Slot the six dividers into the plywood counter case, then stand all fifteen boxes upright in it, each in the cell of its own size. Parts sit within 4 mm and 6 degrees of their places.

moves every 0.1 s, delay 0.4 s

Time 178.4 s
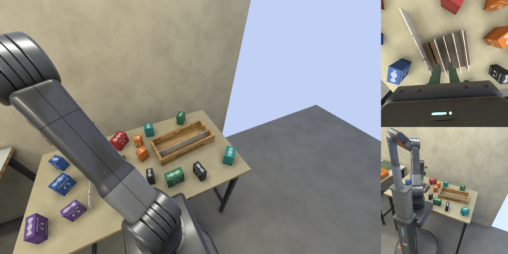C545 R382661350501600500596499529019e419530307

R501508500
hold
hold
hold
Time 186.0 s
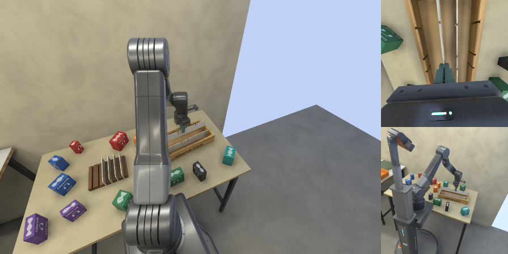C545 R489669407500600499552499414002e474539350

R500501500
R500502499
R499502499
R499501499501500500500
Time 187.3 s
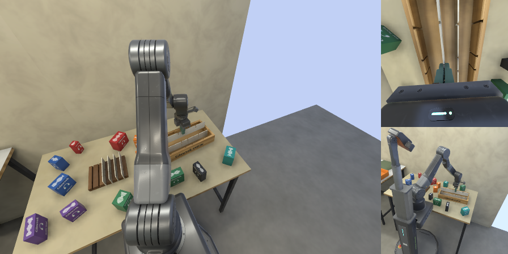C545 R489673407500600500552500414002e474541352

R500509499
R500505499
R499502499
hold
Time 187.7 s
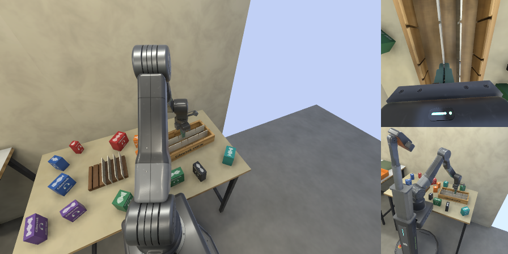C545 R489680406500600500552500414002e474545356

hold
hold
R500500499500500500514
hold
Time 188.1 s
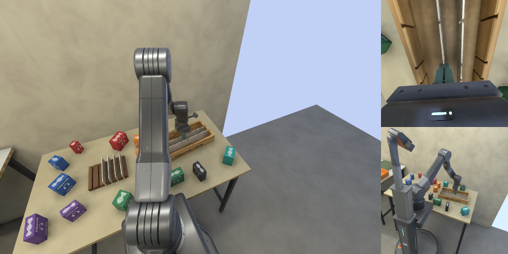C545 R489682407500600500552500414002e474546357

hold
hold
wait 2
R500493499
R500482499
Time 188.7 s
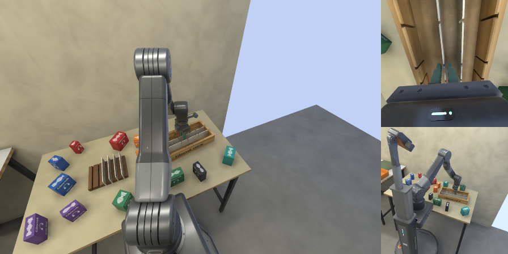C545 R489683407500600500552500414016e474547357

R497468497
R493454495500499500503
R482453488500494500500
R465464477500485500500
R450479468500477500500
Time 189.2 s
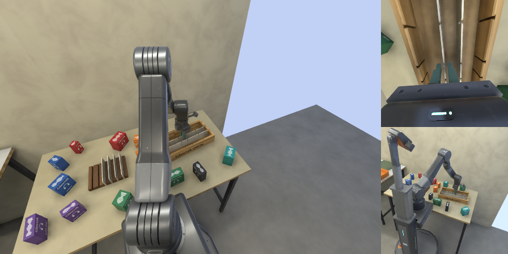C545 R489678406500600500551500414016e474542353

R444491465500473500500
R444497465500471500500
R444499464499471500500
R444500464499471500500
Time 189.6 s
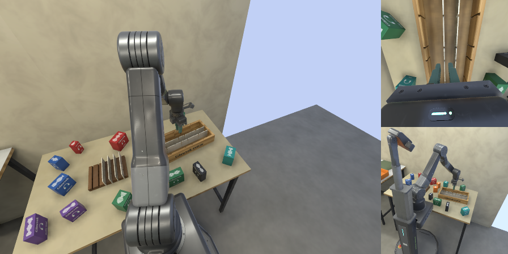C545 R478661400500600500564500423019e467530339

R444500464500471501500
R444500464500470501500
R444499464500470500500
R444500465500471500500
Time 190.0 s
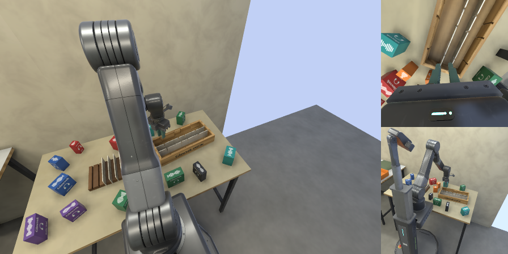C545 R454660385501600500590499457019e454525329

R444502465499471501500
R448510467499473501500
R455523472500476501500
R469530480500483501500
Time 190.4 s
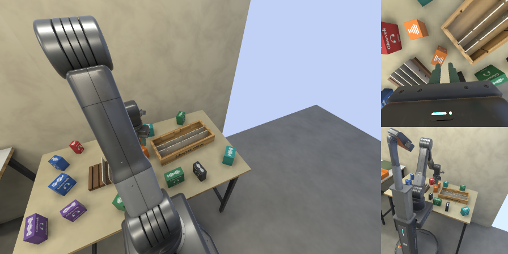C545 R430660370501600501600499499019e442523319

R484529490499492500500
R495521497499497500500
R500509499500499501500
R501501500
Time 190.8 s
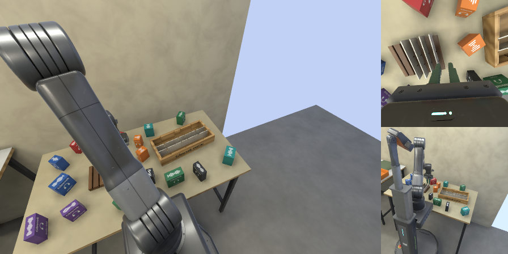C545 R410666357500600501593499537019e429528316

hold
hold
hold
hold
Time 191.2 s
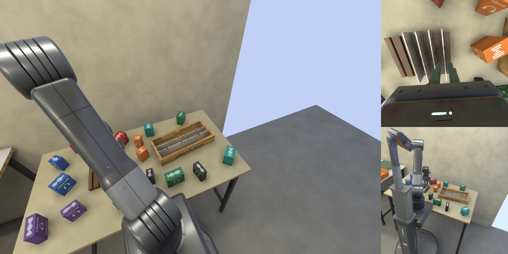C545 R407673355500600500591500541019e425531318

R502500500
hold
hold
hold
R501508499
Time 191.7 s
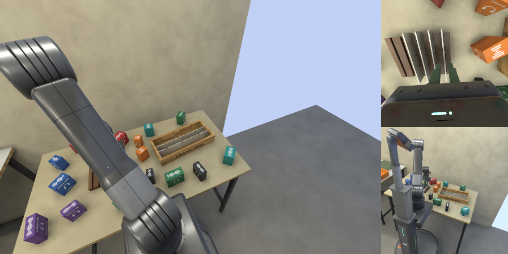C545 R407674356500600500591500541019e425532319

R501516499
R501520499
R501519499
R501512500
hold
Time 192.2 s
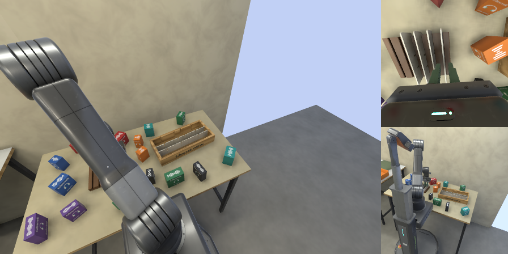C545 R407677356500600500591500541019e423534321

hold
hold
R500499499500500500481
hold
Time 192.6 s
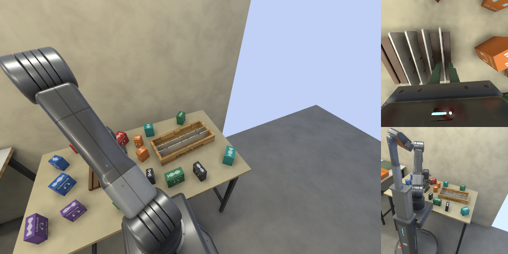C545 R408683356500600500591500541019e420538324

hold
hold
hold
hold
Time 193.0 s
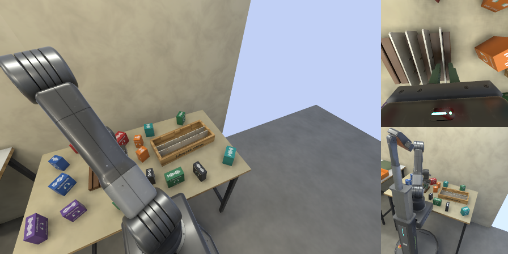C545 R407683356500600500591500541019e420538323

hold
hold
R501492499
R501483499
R501473499
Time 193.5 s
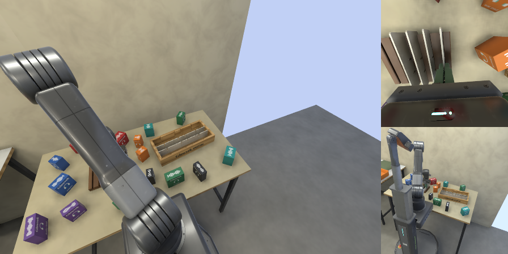C545 R407683356500600500591500541002e420538323

R502466500
R506456502
R514451506
R530462516
R545479525500499500500
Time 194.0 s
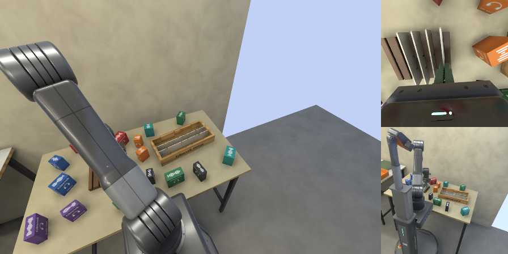C545 R407674356500600500591500541002e426531318

R553492529500498500500
R556497530500498499500
R556500530500498499500
R556501530
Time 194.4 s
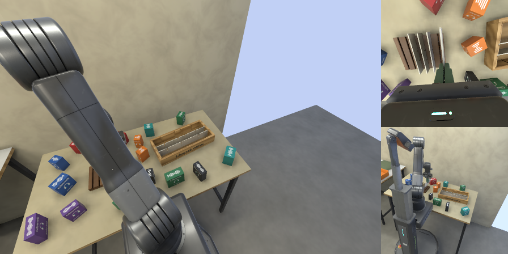C545 R419656362499600500591501541002e441522314

R556500530501498499500
R556500530501498499500
R555500529500498499500
R555501530500498499500
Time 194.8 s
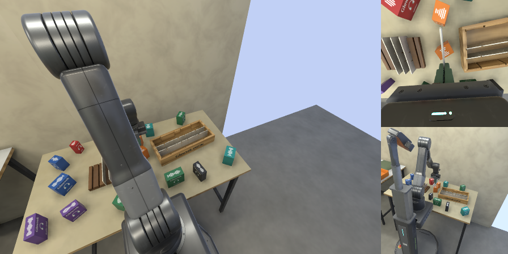C545 R439656373499600499590501544002e452522322

R556500530501498499500
R556500530501498499500
R555500529500498499500
R555501529500498500500
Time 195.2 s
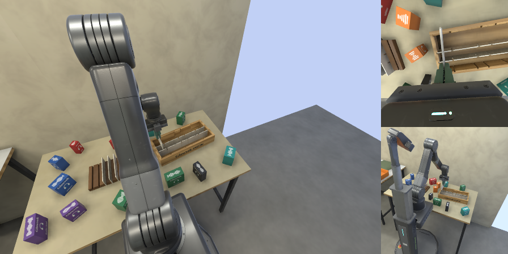C545 R463656386500600499589501546002e463525331

R555501529501498500500
R553502528501498499500
R547511525
R538521520500499499500
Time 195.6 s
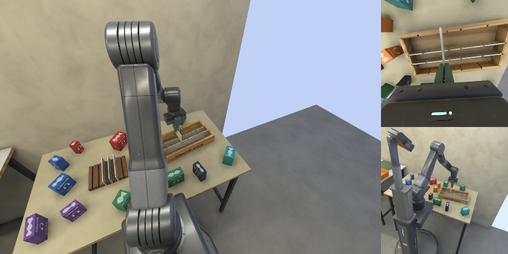C545 R487656399500600499587500549002e475530340

R523525512
R509522505
R502512500
hold
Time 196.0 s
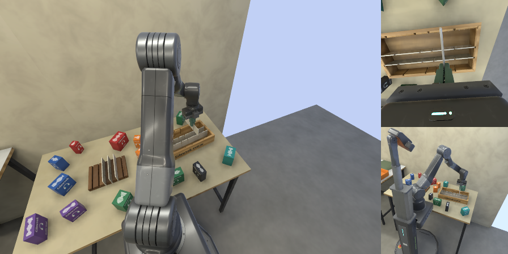C545 R508660411500600499586500551002e485539349

hold
hold
hold
hold
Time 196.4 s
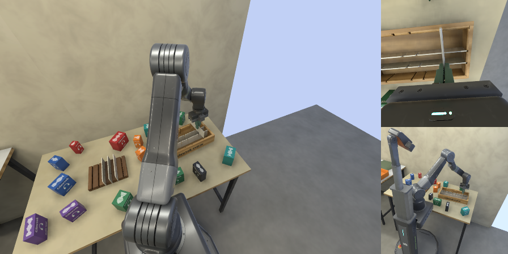C545 R513667414501600499586500551002e487543353

R498499498
hold
hold
hold
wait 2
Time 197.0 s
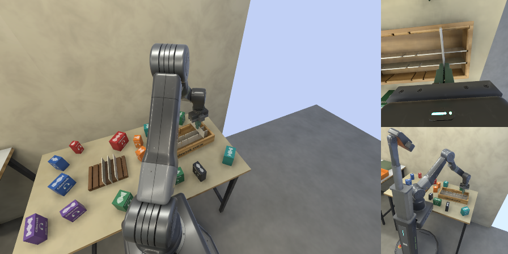C545 R512667414501600500586500551002e487543353

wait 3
R499503500500500501500
R499507501
R499506500
R498502499
R499500499
R501500499500499500500
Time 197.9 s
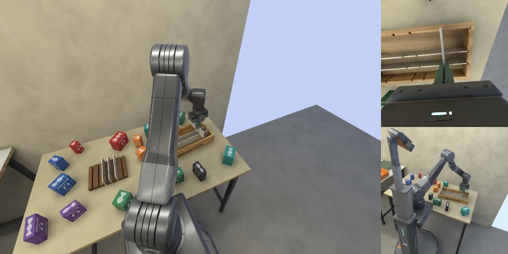C545 R512669414500600499586500551002e487544354

R500501499
R499501499
R498503499
R499504499
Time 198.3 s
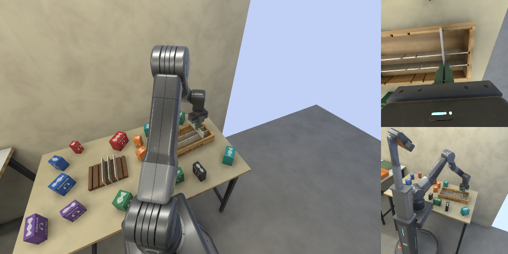C545 R512670414500600499586501552002e487544355

hold
hold
hold
R499500499
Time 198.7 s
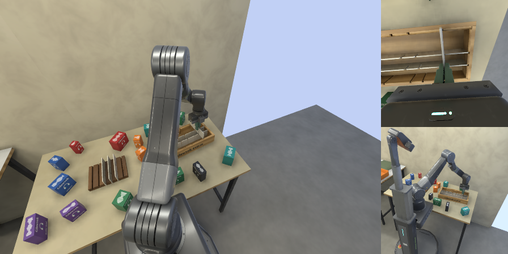C545 R512670414499600501586500552002e487545355

R499497499
R499495500
R499494499
R499495498
hold
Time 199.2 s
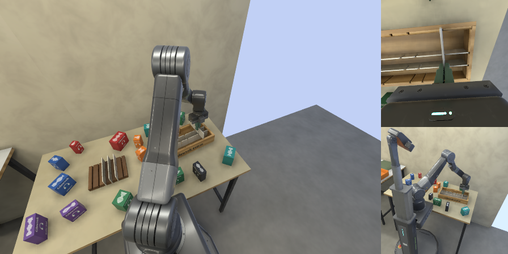C545 R512670414499600500586501552002e487544355

hold
hold
hold
hold
